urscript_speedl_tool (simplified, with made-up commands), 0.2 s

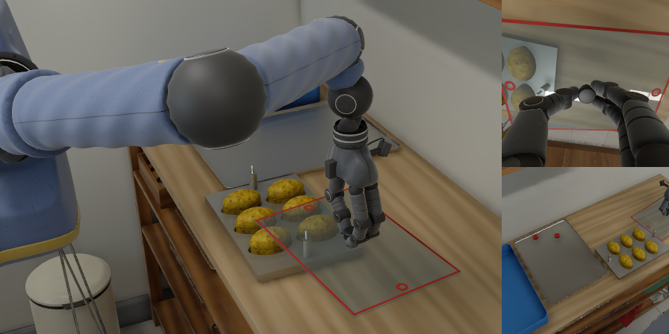R 134 826 1288, 1 100 0, 47 -1 -88, 19, tips 0 -21 176, 15 18 178, -15 22 179. Base. Camera 958, -3 47 88, 100 6 0

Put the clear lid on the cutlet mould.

speedl(in_tool([-0.006, -0.193, 0.004, 0.00, -0.01, 0.10]), a=5)
rq_move(249)
set_thumb([0.000, 0.000, 0.000])
set_index([0.000, 0.000, 0.000])
set_middle([0.000, 0.000, 0.000])
set_base([0.000, 0.000, 0.00])
